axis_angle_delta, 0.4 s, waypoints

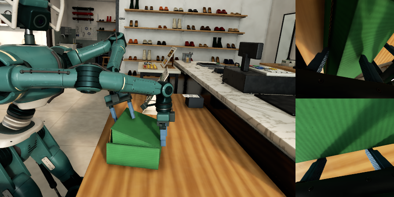R 607 -18 80, 8 -1 -100, 1 100 -1, 90. L 425 40 128, 38 -25 -89, 92 0 39, 70. Base. Camera 634 -893 484, -11 96 -26, 99 13 5

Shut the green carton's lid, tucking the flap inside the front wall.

right position: 0.0 0.0 0.0
left position: -1.3 0.0 -1.3; rotation: 0.00 1.00 0.00 14.7; gripper: 8.5
base: 0.0 0.0 0.0
